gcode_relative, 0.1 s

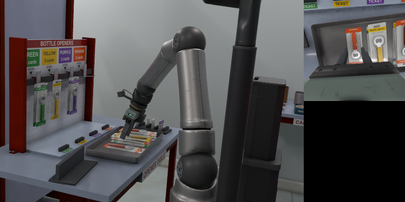R 415 -342 845, 34 1 -94, 4 -100 1, 40. Base. Camera -153 1003 1279, 32 -93 -19, -94 -34 7

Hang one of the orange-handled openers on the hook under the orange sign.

G91 G1 X3.4 Y-0.2 Z-10.6
